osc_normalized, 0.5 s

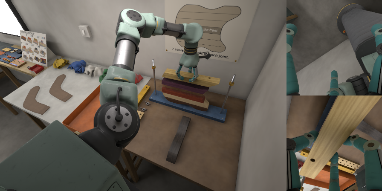R 91 -743 240, 0 0 -100, -17 99 0, 46, tips 0 -42 147, 20 14 145, -23 14 144. L 340 176 532, 0 0 -100, 0 -100 0, 142, tips 0 82 147, 71 -41 147, -71 -41 147. Base. Camera -165 -105 787, 49 -52 -70, -80 -59 -11

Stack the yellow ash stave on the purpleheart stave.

[0.000, 0.011, -0.072, 0.000, 0.000, 0.000, 0.58, 0.000, 0.000, 0.000, 0.000, 0.000, 0.000, 0.000, 0.000, 0.000, 0.000, -0.002, 0.000, 0.000, 0.000, 0.000, -1.00, 0.000, 0.000, 0.000, 0.000, 0.000, 0.000, 0.000, 0.000, 0.000, 0.000, 0.000, 0.000]
